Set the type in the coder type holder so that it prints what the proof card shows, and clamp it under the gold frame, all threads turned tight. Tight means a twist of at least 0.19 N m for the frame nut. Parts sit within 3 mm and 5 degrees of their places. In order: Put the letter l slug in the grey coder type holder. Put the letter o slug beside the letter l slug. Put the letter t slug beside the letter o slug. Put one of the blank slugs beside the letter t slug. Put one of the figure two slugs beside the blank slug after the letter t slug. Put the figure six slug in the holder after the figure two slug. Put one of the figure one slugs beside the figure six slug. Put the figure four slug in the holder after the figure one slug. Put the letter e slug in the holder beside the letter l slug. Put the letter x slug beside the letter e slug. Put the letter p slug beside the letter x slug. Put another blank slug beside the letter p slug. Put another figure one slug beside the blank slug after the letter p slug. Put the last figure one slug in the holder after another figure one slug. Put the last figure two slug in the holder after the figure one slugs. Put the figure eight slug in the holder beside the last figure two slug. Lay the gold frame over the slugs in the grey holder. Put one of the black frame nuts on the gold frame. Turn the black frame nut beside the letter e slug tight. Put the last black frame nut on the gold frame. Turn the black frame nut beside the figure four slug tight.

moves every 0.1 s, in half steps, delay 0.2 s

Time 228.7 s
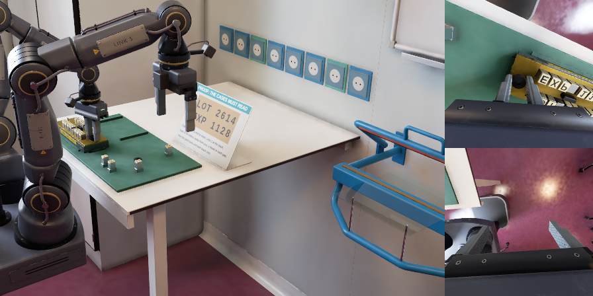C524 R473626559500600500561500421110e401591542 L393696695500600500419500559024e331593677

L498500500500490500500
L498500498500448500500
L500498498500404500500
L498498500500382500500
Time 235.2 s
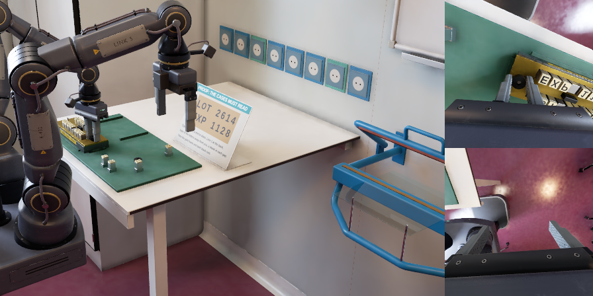C524 R473626559500600500561500421110e401591542 L393697695500600500420500560032e330593678

L500498500502446500500
L500498500500402500500e508496489
L498500500500382500500
L498500498500380500500
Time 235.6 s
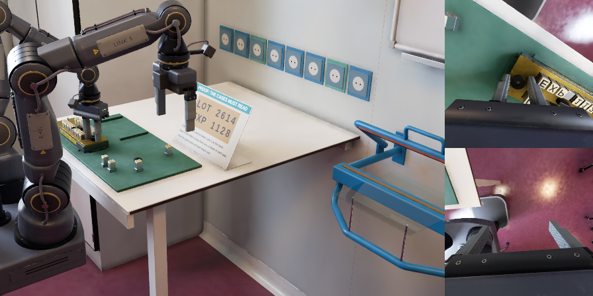C524 R473625559500600500561500421110e401591542 L393697695500600500407500538032e331593678

L498500498500380500500
L498498500500378500500
L498498500500380500500
L498498500500378500500
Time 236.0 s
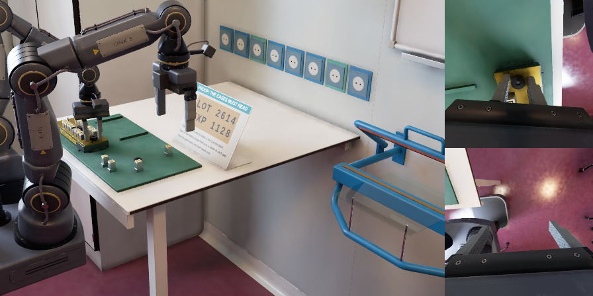C524 R473625559500600500561500421110e401591542 L393697695499600500417500444032e332592676

L498500500500378500500
L498500500500378500500
L498500500500378500500
L498498498500378500500
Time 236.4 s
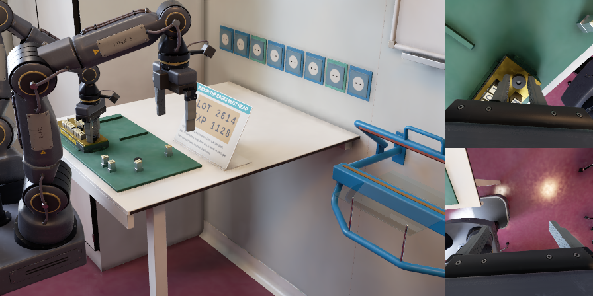C524 R473625559500600500561500421110e401591542 L393697695500600500489500401032e333592674

L498498498500380500500
L498498500500378500500
L498500500500378500500e510496485
L498500500500380500500
